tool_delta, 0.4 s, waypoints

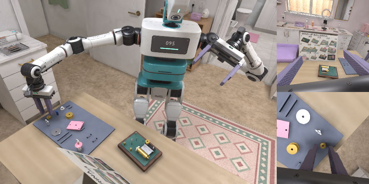R -449 701 671, 0 100 0, -100 0 6, 35. L 307 370 616, -68 30 -67, -73 -29 61, 128. Base. Camera 1562, 3 62 78, 100 -6 0

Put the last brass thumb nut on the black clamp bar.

R501500534500500500500 L500500500 B500500500
